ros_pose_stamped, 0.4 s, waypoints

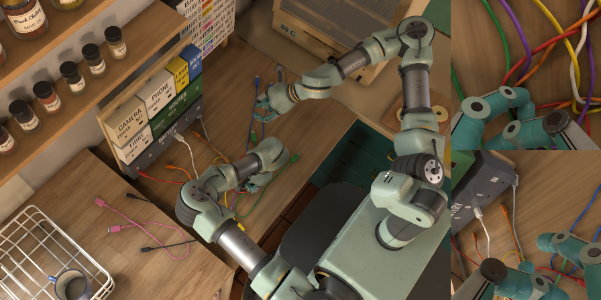R 520 -210 169, 58 27 -77, -69 -33 -64, 31, tips 0 28 103, 18 10 147, -18 11 147. L 415 -52 17, 18 10 -98, 88 42 21, 12, tips 0 -28 101, 7 0 146, -6 -3 146. Base. Camera 148 435 1333, 27 -36 -89, -77 -64 2
right_pose: {position: {x: 0.5204, y: -0.2100, z: 0.1690}, orientation: {x: -0.795, y: 0.503, z: -0.182, w: 0.287}}
right_gripper: {position: 0.0310}
right_thumb: {thumb_x: 0.0000, thumb_y: 0.0283, thumb_z: 0.1026}
right_index: {index_x: 0.0183, index_y: 0.0103, index_z: 0.1465}
right_middle: {middle_x: -0.0181, middle_y: 0.0107, middle_z: 0.1467}
left_pose: {position: {x: 0.4152, y: -0.0515, z: 0.0166}, orientation: {x: 0.531, y: 0.841, z: 0.091, w: 0.052}}
left_gripper: {position: 0.0119}
left_thumb: {thumb_x: 0.0000, thumb_y: -0.0280, thumb_z: 0.1013}
left_index: {index_x: 0.0069, index_y: -0.0005, index_z: 0.1456}
left_middle: {middle_x: -0.0062, middle_y: -0.0031, middle_z: 0.1457}
base: {forward: 0.0000, left: 0.0000, turn_left: 0.000}

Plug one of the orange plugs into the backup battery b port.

right_pose: {position: {x: 0.5205, y: -0.2098, z: 0.1690}, orientation: {x: -0.795, y: 0.503, z: -0.182, w: 0.287}}
right_thumb: {thumb_x: 0.0000, thumb_y: 0.0282, thumb_z: 0.1020}
right_index: {index_x: 0.0180, index_y: 0.0100, index_z: 0.1464}
right_middle: {middle_x: -0.0173, middle_y: 0.0114, middle_z: 0.1465}
left_pose: {position: {x: 0.4304, y: -0.0399, z: 0.0682}, orientation: {x: 0.542, y: 0.833, z: 0.096, w: 0.059}}
left_gripper: {position: 0.0103}
left_thumb: {thumb_x: 0.0000, thumb_y: -0.0279, thumb_z: 0.0995}
left_index: {index_x: 0.0049, index_y: -0.0038, index_z: 0.1453}
left_middle: {middle_x: -0.0049, middle_y: -0.0033, middle_z: 0.1453}
base: {forward: 0.0002, left: 0.0000, turn_left: 0.000}
